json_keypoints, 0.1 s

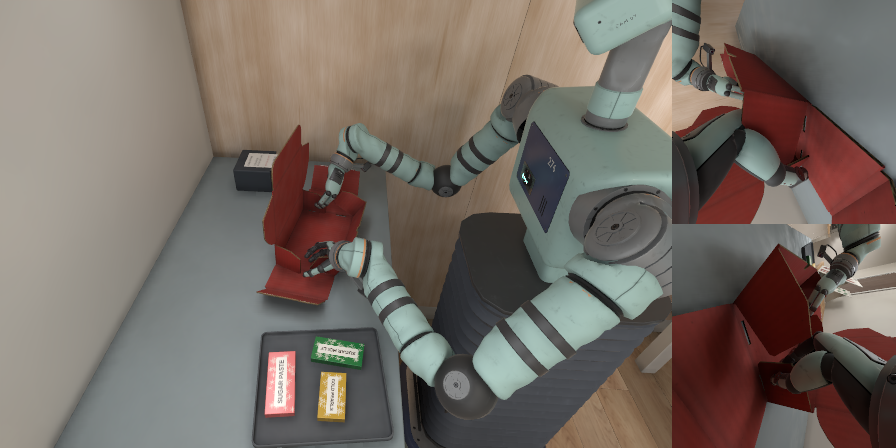R 521 -231 33, 53 -3 -85, 6 100 0, 0, tips 13 35 104, 16 45 105, 4 43 105. L 526 1 33, 78 0 -63, 7 99 8, 42, tips 13 -9 104, 18 -63 106, 3 -64 105. Base. Camera 440 638 720, 3 -75 -66, -100 -6 2
{"right": {"points": [457.6, -227.3, 135.5, 520.0, -240.8, 33.4, 521.2, -220.8, 33.4], "thumb": [12.7, 34.6, 104.2], "index": [15.9, 44.7, 105.0], "middle": [3.7, 43.4, 104.8]}, "left": {"points": [432.4, 1.1, 107.6, 528.1, 31.5, 35.1, 523.9, -30.0, 30.1], "thumb": [13.4, -9.2, 104.1], "index": [17.7, -63.4, 105.5], "middle": [3.1, -64.1, 105.3]}, "base": [0.0, 0.0, 0.000]}

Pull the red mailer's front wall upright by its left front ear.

{"right": {"points": [459.6, -228.0, 128.9, 521.0, -241.5, 26.2, 522.2, -221.5, 26.2], "thumb": [17.7, 57.6, 93.2], "index": [16.6, 26.8, 96.1], "middle": [3.7, 38.4, 102.8]}, "left": {"points": [439.5, -0.2, 105.2, 535.2, 27.2, 32.4, 531.0, -29.3, 27.8], "thumb": [12.9, -14.8, 104.1], "index": [17.9, -64.0, 105.5], "middle": [3.1, -64.2, 105.3]}}
